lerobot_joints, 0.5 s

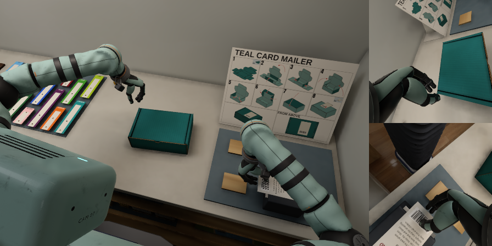R joints 46 65 -32 116 125 -138 13, 410 -328 929, 0 -69 -72, 0 72 -69, 25, tips 13 20 104, 18 58 105, 3 58 105. L joints 93 54 -78 83 113 -76 36, 581 144 989, -21 15 -97, -79 56 26, 13, tips 12 -26 105, 18 -52 106, 4 -52 105. Torso joints 238. Base. Camera 52 -203 1617, 59 18 -79, 26 -96 -2
{"right_j1.pos": 45.6, "right_j2.pos": 64.7, "right_j3.pos": -32.2, "right_j4.pos": 116.4, "right_j5.pos": 124.7, "right_j6.pos": -137.6, "right_j7.pos": 13.1, "right_grip.pos": 31, "right_thumb_x.pos": 12.9, "right_thumb_y.pos": 20.4, "right_thumb_z.pos": 104.1, "right_index_x.pos": 18.1, "right_index_y.pos": 58.0, "right_index_z.pos": 105.4, "right_middle_x.pos": 3.5, "right_middle_y.pos": 58.0, "right_middle_z.pos": 105.5, "left_j1.pos": 93.4, "left_j2.pos": 54.0, "left_j3.pos": -78.3, "left_j4.pos": 83.4, "left_j5.pos": 113.1, "left_j6.pos": -76.4, "left_j7.pos": 36.3, "left_grip.pos": 17, "left_thumb_x.pos": 12.4, "left_thumb_y.pos": -26.3, "left_thumb_z.pos": 104.9, "left_index_x.pos": 17.8, "left_index_y.pos": -52.3, "left_index_z.pos": 105.6, "left_middle_x.pos": 3.6, "left_middle_y.pos": -52.3, "left_middle_z.pos": 105.3, "t1.pos": 238.1, "forward.pos": 0.0, "left.pos": 0.0, "turn_left.pos": 0.0}

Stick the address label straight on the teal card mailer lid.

{"right_j1.pos": 43.9, "right_j2.pos": 66.1, "right_j3.pos": -30.4, "right_j4.pos": 116.0, "right_j5.pos": 124.2, "right_j6.pos": -137.2, "right_j7.pos": 10.6, "right_grip.pos": 31, "right_thumb_x.pos": 13.1, "right_thumb_y.pos": 20.4, "right_thumb_z.pos": 104.2, "right_index_x.pos": 17.8, "right_index_y.pos": 58.1, "right_index_z.pos": 105.1, "right_middle_x.pos": 3.5, "right_middle_y.pos": 57.6, "right_middle_z.pos": 105.6, "left_j1.pos": 93.4, "left_j2.pos": 54.0, "left_j3.pos": -78.3, "left_j4.pos": 83.4, "left_j5.pos": 113.1, "left_j6.pos": -76.4, "left_j7.pos": 36.3, "left_grip.pos": 16, "left_thumb_x.pos": 12.2, "left_thumb_y.pos": -26.6, "left_thumb_z.pos": 104.9, "left_index_x.pos": 17.7, "left_index_y.pos": -52.1, "left_index_z.pos": 105.8, "left_middle_x.pos": 3.6, "left_middle_y.pos": -52.6, "left_middle_z.pos": 105.3, "t1.pos": 238.1, "forward.pos": -0.1, "left.pos": 0.0, "turn_left.pos": 0.0}
